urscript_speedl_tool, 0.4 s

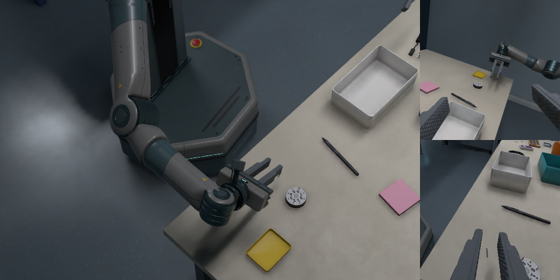R 108 1549 883, 53 51 68, 80 -2 -61, 24. L 417 1373 1308, -51 19 -84, -83 -39 41, 128. Camera 1640, -3 85 53, 100 3 0

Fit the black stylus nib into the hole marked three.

speedl(in_tool([-0.057, 0.019, 0.062, 0.19, -0.07, -0.09]), a=5) # right
rq_move(206) # right
speedl(in_tool([0.000, 0.000, 0.000, 0.00, 0.00, 0.00]), a=5) # left
rq_move(0) # left
